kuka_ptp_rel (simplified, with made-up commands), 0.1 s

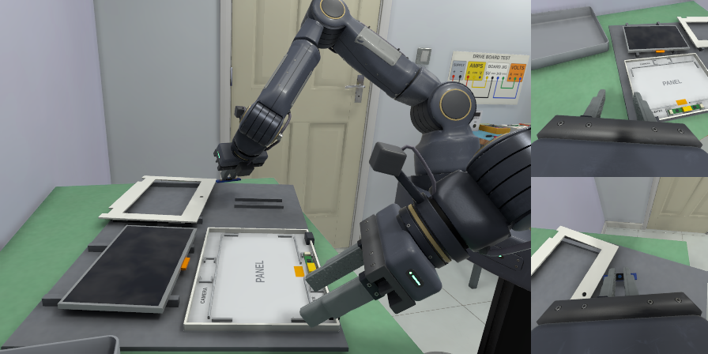R joints 21 48 20 96 87 -77 137, 509 -408 65, 7 -73 -68, -100 -9 0, 14. L joints 21 39 23 109 1 -3 130, 577 135 101, 62 -42 -67, -56 -83 0, 50. Torso joints 496. Camera 764 414 341, -38 -87 -31, -92 38 4

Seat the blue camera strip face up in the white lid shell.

R: PTP_REL {A1 -1.83, A2 0.27, A3 0.52, A4 0.81, A5 -1.11, A6 0.28, A7 -0.69}
R: GRIP(9.9)
